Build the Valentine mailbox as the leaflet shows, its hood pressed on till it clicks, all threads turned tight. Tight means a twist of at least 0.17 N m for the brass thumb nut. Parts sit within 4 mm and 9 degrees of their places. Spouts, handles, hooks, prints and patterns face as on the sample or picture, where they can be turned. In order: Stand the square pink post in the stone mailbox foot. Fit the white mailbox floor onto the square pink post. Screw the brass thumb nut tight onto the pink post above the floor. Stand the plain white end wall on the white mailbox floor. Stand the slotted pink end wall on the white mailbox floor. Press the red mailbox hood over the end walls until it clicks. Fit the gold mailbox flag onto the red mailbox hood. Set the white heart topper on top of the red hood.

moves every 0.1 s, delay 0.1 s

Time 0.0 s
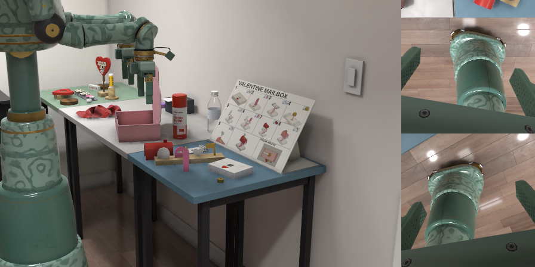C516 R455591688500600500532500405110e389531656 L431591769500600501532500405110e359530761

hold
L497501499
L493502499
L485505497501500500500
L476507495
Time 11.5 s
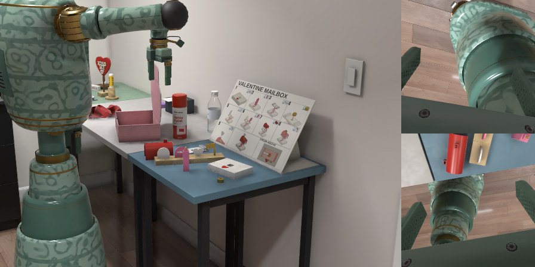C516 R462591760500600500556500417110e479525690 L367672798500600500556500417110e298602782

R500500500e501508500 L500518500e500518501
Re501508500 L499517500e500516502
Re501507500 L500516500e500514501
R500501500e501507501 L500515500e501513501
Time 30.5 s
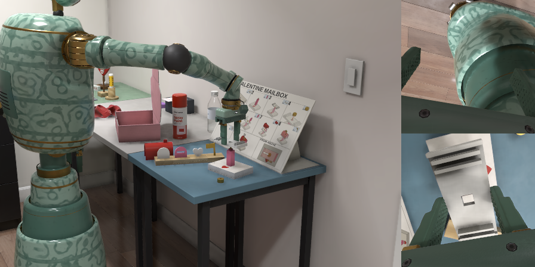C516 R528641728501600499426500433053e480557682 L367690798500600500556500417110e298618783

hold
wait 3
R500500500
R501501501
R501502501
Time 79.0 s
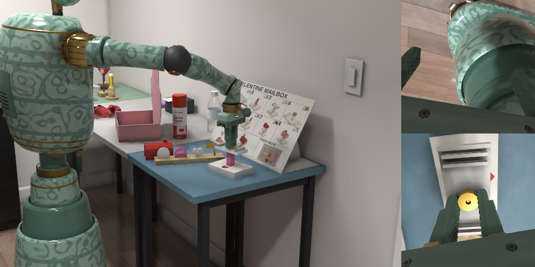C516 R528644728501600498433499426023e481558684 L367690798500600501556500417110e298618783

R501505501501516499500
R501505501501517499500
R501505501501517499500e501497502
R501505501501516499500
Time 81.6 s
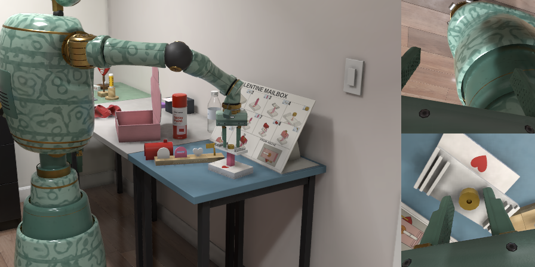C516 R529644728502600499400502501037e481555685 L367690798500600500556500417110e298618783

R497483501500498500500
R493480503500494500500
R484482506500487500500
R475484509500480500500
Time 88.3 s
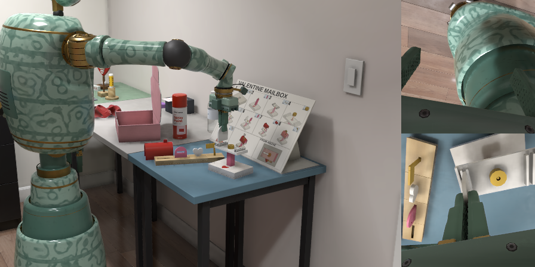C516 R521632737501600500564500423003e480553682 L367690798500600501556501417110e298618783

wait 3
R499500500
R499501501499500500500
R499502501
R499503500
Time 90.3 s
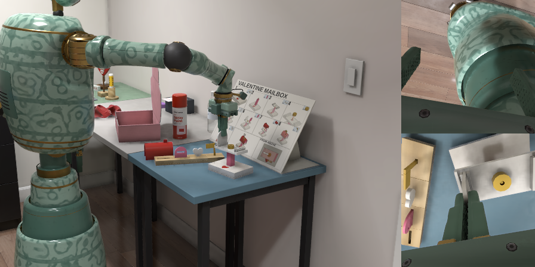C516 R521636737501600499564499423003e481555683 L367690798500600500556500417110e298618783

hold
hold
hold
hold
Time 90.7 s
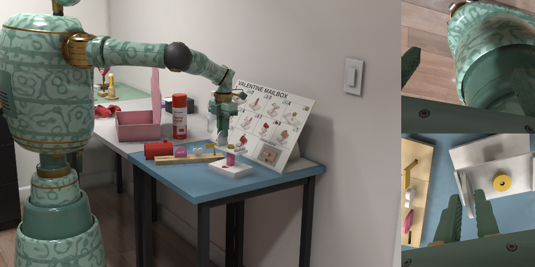C516 R521636737501600499564499423017e481555683 L367690798500600500556500417110e298618783

hold
hold
hold
hold
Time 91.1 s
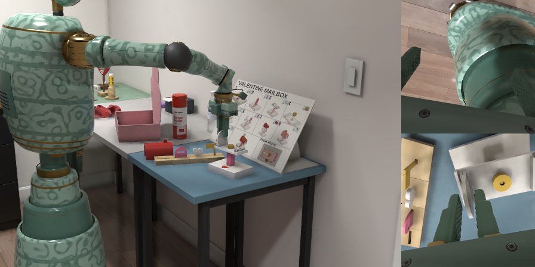C516 R521636737501600499564499423017e481555683 L367690798500600500556500417110e298618783

hold
hold
R500495500
R500489500
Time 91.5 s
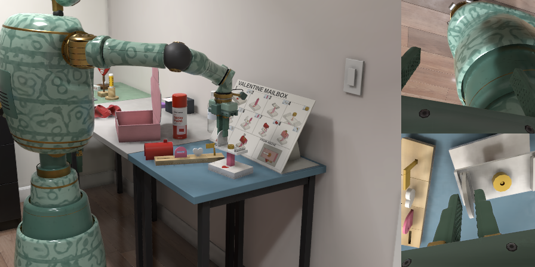C516 R521636737501600499564499423017e481555683 L367690798500600500556500417110e298618783

R499482500
R498478500
R493478503500502500500
R487481506500505500500
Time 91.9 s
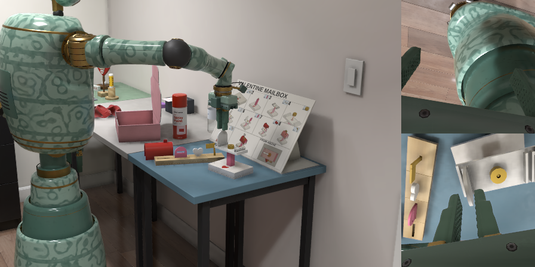C516 R520628738501600499563499422017e480552681 L367690798500600500556501417110e298618783

R478487509500508500500
R471492513500511500506
R467497515500513500500
R465502516500513501500
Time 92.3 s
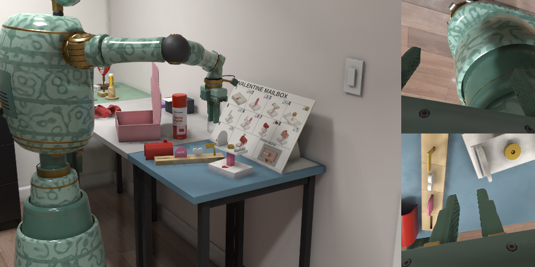C516 R511624742501600499553499415023e480549680 L367690798500600501556501417110e298618783

R464506516501513501500
R465510515500513500500e502495508
R466514515500513500500
R467517515500512501500
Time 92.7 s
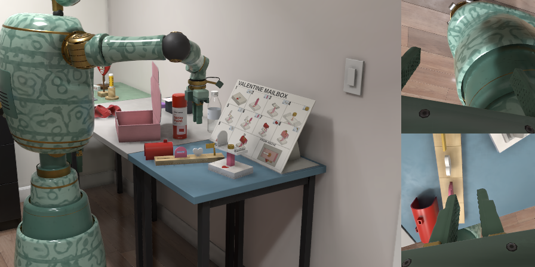C516 R496627748502600499536499407023e480547682 L367690798500600500556501417110e298618783

R469524513501511501500
R473530512501510500500
R480532509501508500500
R488531505500505500500
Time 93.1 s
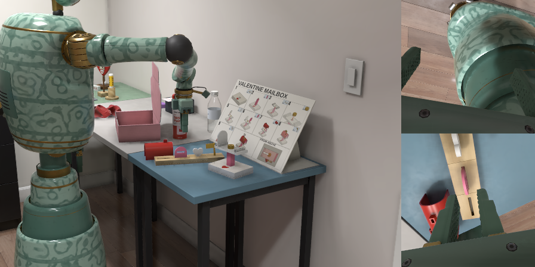C516 R484638754501600500521500402023e482550688 L367690798500600501556501417110e298618783

R494524502
R498515500
R500506500
R500502500
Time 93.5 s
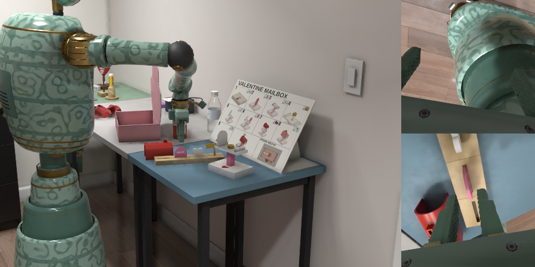C516 R482647754501600500518499402023e483556692 L367690798500600500556500417110e298618783

hold
hold
R500502500
R500507500
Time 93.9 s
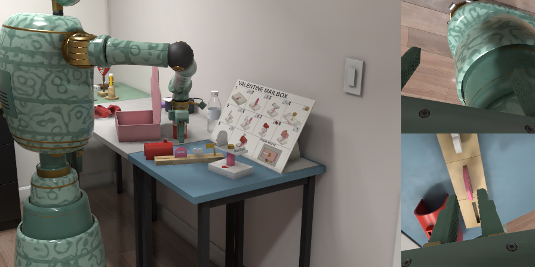C516 R482647755501600500518500402023e483556692 L367690798500600500556500417110e298618783

R500514500
R500518500
R500518500
R500514500
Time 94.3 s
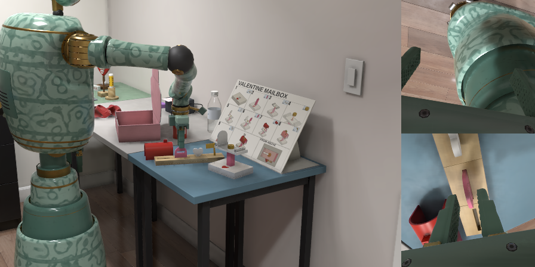C516 R482653755501600500518499402023e483559693 L367690798500600500556500417110e298618783

R499510500
R499506500
hold
hold
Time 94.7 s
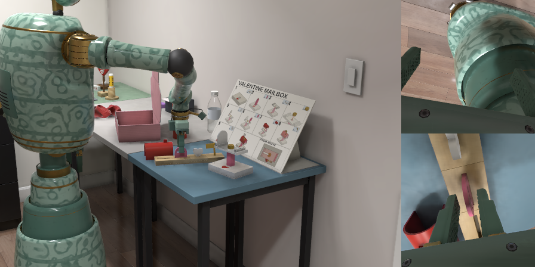C516 R482657755501600500518500402023e482562695 L367690798500600500556500417110e298618783

R500499500500500500477
hold
R500500500
hold
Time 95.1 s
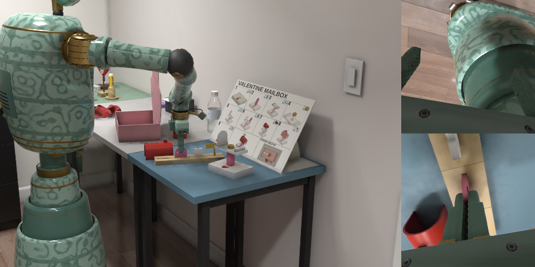C516 R482657755501600500518500402003e482562695 L367690798500600500556500417110e298618783

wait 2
R500495500
R500489500
R500481499
R501474499
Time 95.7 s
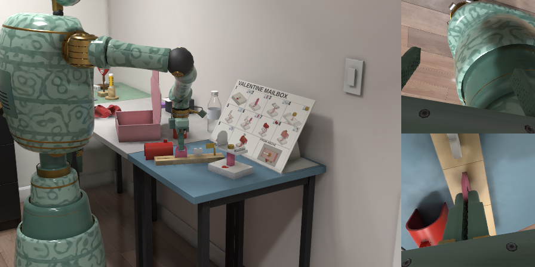C516 R482654755501600500518500402003e482561694 L367690798500600500556500417110e298618783

R505464497500498500500
R510458494500497500500
R516457489500495500500
R522459485500494501500
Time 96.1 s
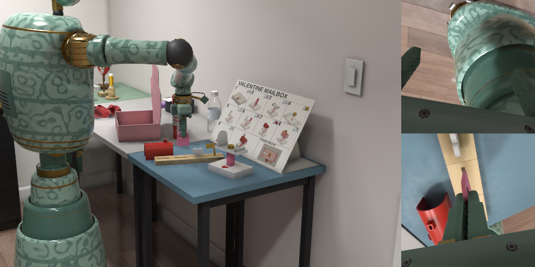C516 R485639753501600500521500402003e482554689 L367690798500600500556500417110e298618783

R528464481499493501500
R532469479499492500500
R534475478500491499500e493489482
R535479477500490499500e494493485
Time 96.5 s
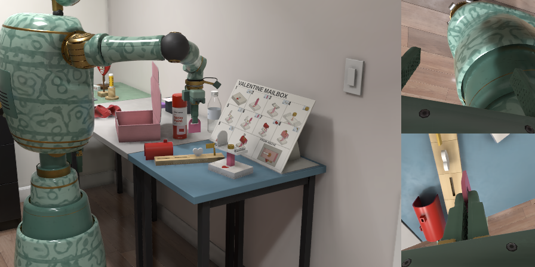C516 R497625745501600500532500405003e479547679 L367690798500600500556500417110e298618783

R536483476499490500500
R536487475499490500500
R537489475500490499500
R537493475500490499500
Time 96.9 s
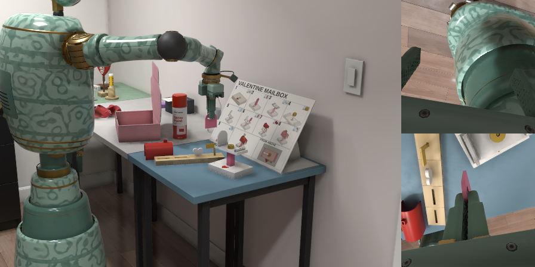C516 R514618734501600500547500412003e477546673 L367690798500600500556500417110e298618783

R538496475500490499500
R538500475499489499500
R535505477499490499500
R530510480499492499500
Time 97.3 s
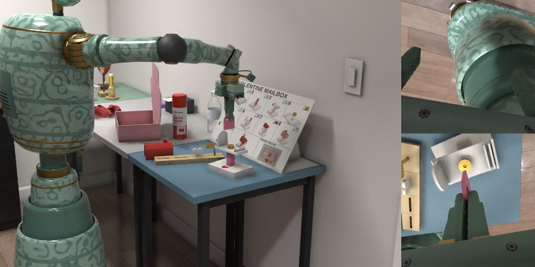C516 R528617724501600500558500419003e477548673 L367690798500600500556500417110e298618783

R521516486500494499500
R512522492
R505526497500498499500
R501526500
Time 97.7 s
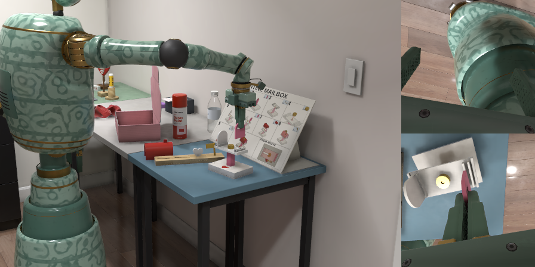C516 R535624719501600500564499423003e479552676 L367690798500600500556500417110e298618783

R499519501e502505505
R499511500
R500504500
hold
